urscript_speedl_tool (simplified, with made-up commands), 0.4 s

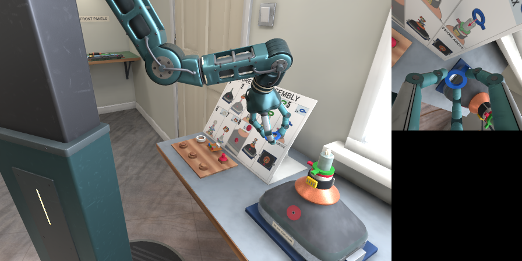R 230 334 627, 37 93 -3, 62 -26 -74, 39, tips 0 -29 152, 23 13 152, -24 14 152. Base. Camera 523, 0 45 89, 100 0 0

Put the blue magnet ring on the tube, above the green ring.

speedl(in_tool([-0.031, 0.110, -0.061, 0.12, -0.25, 1.23]), a=5)
rq_move(212)
set_thumb([0.000, 0.000, 0.000])
set_index([0.000, 0.000, 0.000])
set_middle([0.000, 0.000, 0.000])
set_base([0.000, 0.000, 0.000])
